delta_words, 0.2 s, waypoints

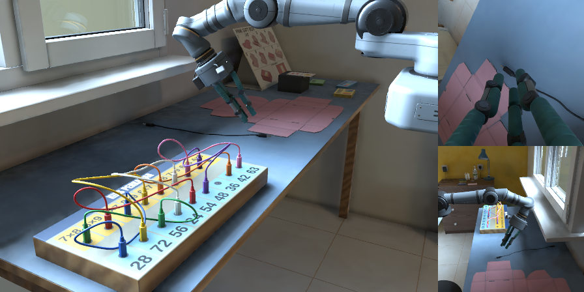R 85 355 1222, 58 81 -4, -46 29 -84, 24. Camera 430, 0 35 94, 100 0 0

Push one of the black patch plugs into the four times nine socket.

R right 7 down 12 away 9 tipaway 1
